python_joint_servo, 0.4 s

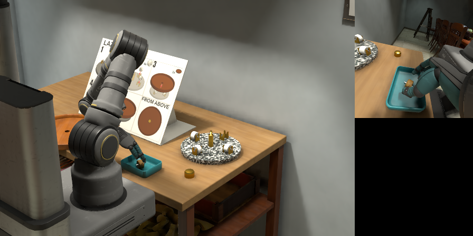R joints -5 39 49 124 120 -84 34, 334 119 47, 47 -17 -87, -34 -94 -1, 27, tips 13 12 105, 13 67 105, 5 36 61. Torso joints 480. Base. Camera -805 -1039 917, 68 60 -42, 65 -76 -1
arm.servo_j([-0.086, 0.673, 0.849, 2.163, 2.099, -1.463, 0.592])
arm.gripper.move(0.027)
arm.move_thumb(0.013, 0.012, 0.105)
arm.move_index(0.013, 0.067, 0.105)
arm.move_middle(0.005, 0.036, 0.061)
torso.move(0.480)
base.move(0.000, 0.000, 0.000)

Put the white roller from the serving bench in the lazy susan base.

arm.servo_j([-0.222, 0.726, 0.911, 1.854, 2.265, -1.649, 0.659])
arm.gripper.move(0.026)
arm.move_thumb(0.013, 0.013, 0.105)
arm.move_index(0.013, 0.066, 0.105)
arm.move_middle(0.005, 0.037, 0.062)
